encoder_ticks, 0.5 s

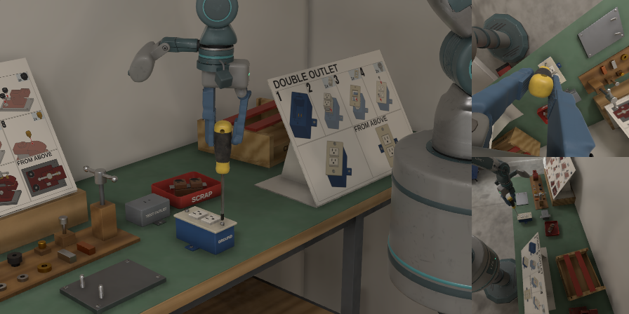R joints -52 23 114 1 41 96, 331 388 1092, 2 3 -100, 70 71 4, 31. Torso joints 305. Base. Camera -756 1248 1555, 72 -60 -34, -65 -76 -1
1456,2308,3348,2055,2511,3143,31,305,0,0,2048

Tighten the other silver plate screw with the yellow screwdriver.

1458,2308,3348,2087,2530,2413,0,305,0,0,2048
